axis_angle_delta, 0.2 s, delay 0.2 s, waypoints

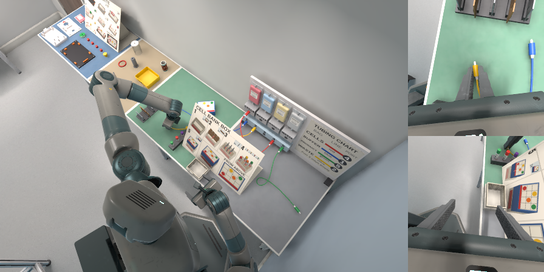R 251 183 963, -11 62 -77, 97 23 5, 104. L 297 604 866, -20 28 -94, 83 56 -1, 13. Camera 190 -171 2148, 17 42 -89, 85 -52 -8

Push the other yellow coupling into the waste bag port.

right position: 0.0 0.0 0.0; rotation: -0.38 0.60 0.71 0.3
left position: 2.1 0.4 9.6; rotation: 0.11 -0.04 -0.99 10.4; gripper: 0.0
